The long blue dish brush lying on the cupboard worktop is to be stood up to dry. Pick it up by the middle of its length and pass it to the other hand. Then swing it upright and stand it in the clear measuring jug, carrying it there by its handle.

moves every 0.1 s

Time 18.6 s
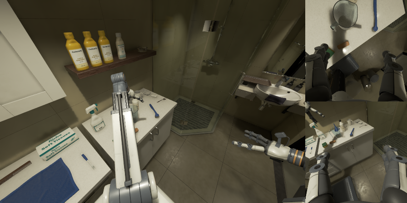C539 R618620324448540575585520548126t500425646i512574647m488574647e629600266 L466621395515595528594478524126t500575645i512426647m488426647e463575356

R500499499t500501500i500499500m500499500 L500499499t500499500i500501500m500501500
Rt500509500i500491500m500491500 L503499503501500501500t500491500i500509500m500509500
Rt500512500i500488500m500488500 L507499510501500502500t500488500i500512500m500512500
Rt500511500i500489500m500489500 L512501518502499504500t500489500i500511500m500511500
Rt500508499i500490499m500490499 L517503525504499506500t500491500i500511500m500511500
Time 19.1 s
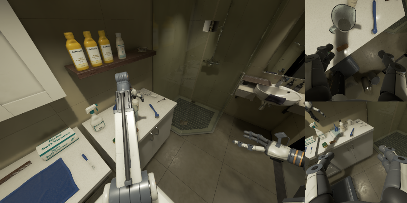C539 R618620324448541575585520548107t500437646i512561647m488561647e629600266 L470622400511595530595481525107t500563646i512438647m488438647e466575359

Rt500507500i500489500m500489500 L521506529505499507500t500493500i500511500m500511500
Rt500506500i500489500m500489500 L523509532505498508500t500494500i500511500m500511500
Rt500506500i500488500m500488500 L523513534505498508500t500494500i500511500m500511500
Rt500507500i500489500m500489500 L523515534505499508500t500494500i500511500m500511500
Rt500508500i500491500m500491500 L523518532505499507500t500493500i500510500m500510500
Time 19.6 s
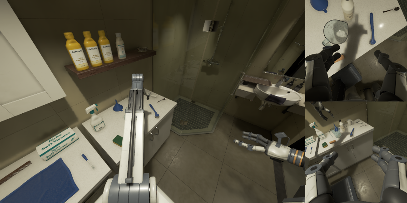C539 R618620324448541575585520548081t500447646i512545647m488545647e629600265 L481628418497593538596492526082t500553646i512455647m488455647e481580370

Rt500508500i500495500m500495500 L522521530505499507500t500492500i500504500m500504500
Rt500508500i500497500m500497500 L521523529505499507500t500491500i500504500m500504500
Rt500501500i500499500m500499500 L520525529505499507500t500495500i500500499m500500499
Rt500504500i500493500m500493500 L520527528505499506500i500506499m500506499
Rt500501500i500499500m500499500 L519528526504499506500i500501500m500501500
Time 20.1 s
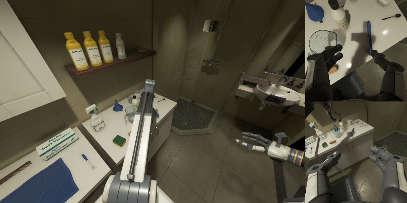C538 R616620325448541575585520548067t500454646i512539647m488539647e626599266 L489641434486588545596502527068t500545646i512461646m488461646e494591381

Rt500504500 L518529525504498506500t500499499i500501500m500501500
Rt500504500i500499500m500499500 L517530525504499506500t500490499i500506500m500506500
Ri500501500m500501500 L517531524504499505500t500497499i500499500m500499500
Ri500501500m500501500 L516532524504499505500
L516532523504499505500t500502500
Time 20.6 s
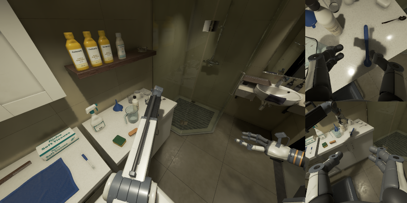C538 R616620325448541575585520548064t500459646i512539647m488539647e626599266 L498657447476584549595510530063t500541645i512461646m488461646e506606391

L515533522504499505500
L514531520503499505500
L512528517503500504500
L510523514502500503500
L507517510502500502500
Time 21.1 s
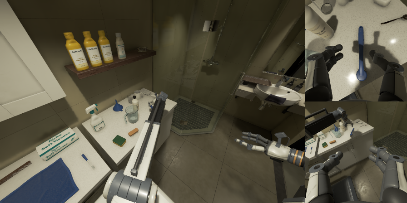C538 R616620325448541575585520548064t500459646i512540647m488540647e626599266 L504672457470579553594515531064t500541645i512460646m488460646e516622399

L504509506
L501503501501500501500
L500499499
hold
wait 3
R499498498 L499497498
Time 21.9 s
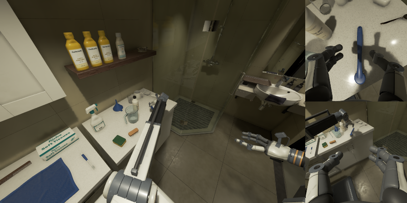C538 R616620325448541575585520548064t500459646i512540647m488540647e626599266 L505674458469578554594516531064t500541645i512460646m488460646e517625401

hold
L499497499
R499498499
hold
L500501499t500496500i500504500m500504500
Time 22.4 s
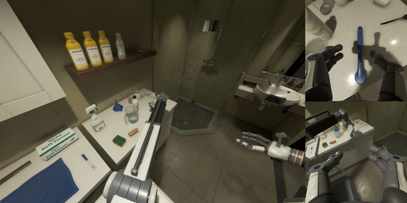C538 R616619324448541575585520548064t500459646i512540647m488540647e626599265 L505673458469578554594516531064t500541645i512460646m488460646e517624400

L500510502t500488500i500512500m500512500
L500522505499500500500t500488500
L499534508t500488500i500512500m500512500
L499540509t500498500i500502500m500502500
L498536507500501501500t500493499i500506499m500506499
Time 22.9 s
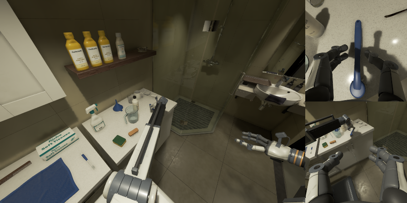C538 R615619324448541575585520548064t500459646i512540647m488540647e626599265 L505688461469579553594516531039t500529645i512472646m488472646e517635404

L498526504t500499500i500501500m500501500
L498513500t500493499i500505499m500505499
L499504499t500499501i500502501m500502501
Lt500496500i500503500m500503500
Lt500501501i500500501m500500501
Lt500497500i500503500m500503500
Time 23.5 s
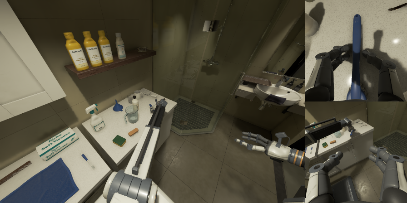C538 R615619324448541575585520548064t500459646i512540647m488540647e626599265 L504694462468579553594517531030t500523645i512476647m488476647e517641405

Lt500496500i500505500m500505500
Lt500495500
Lt500495500i500505500m500505500
Lt500495500i500505500m500505500
Lt500495500i500505500m500505500
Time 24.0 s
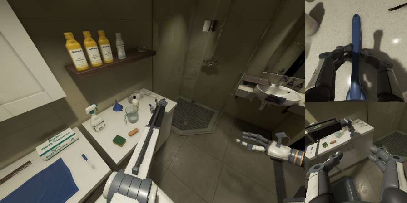C538 R615619324448541575585520548064t500459646i512540647m488540647e626599265 L504694462468579553594517531016t500517645i512483647m488483647e517641405

Lt500495500i500505500m500505500
Lt500500501i500505500m500501500
Lt500501500i500502500
Lt500493497i500504498m500505498
Lt500486494i500507497m500509497
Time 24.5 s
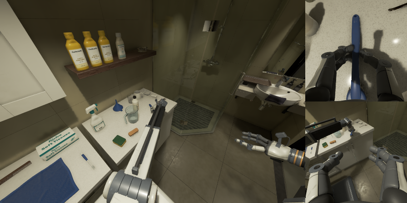C538 R615619324448541575585520548064t500459646i512540647m488540647e626599266 L504694462468579553594517531012t500515646i512487647m488485647e517641405

Lm500509497
Li500508497m500509497
hold
R499498500t500504500i500496500m500496500 L500496499i500509496m500510496
R493496507497500502500t500512500i500488500m500488500 L500487499
R486493516493501504500t500512500i500488500m500488500 L500475497500501499500t500488495
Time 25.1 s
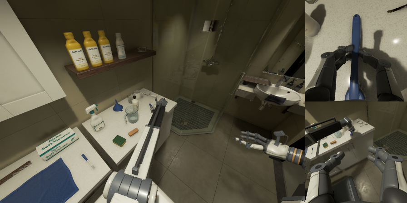C538 R614619326447542574585523547051t500465646i512534647m488534647e625598267 L505691462468579553594517530011t500514645i512486646m488485646e517640405

R478489526489501507500t500501500i500499500m500499500 L498463491500503498500i500510496m500510496
R471486533486502508500t500508498i500494499m500494499 L495454484501506496500
R466486537485502509500t500504500i500496500m500496500 L493452474501511494500t500486494i500511496m500512496
R463486537484502510500t500509498i500493499m500493499 L492453467501514492500t500485493i500512495m500513495
R461488537484502511500t500515496i500488497m500488497 L492455463501516491500
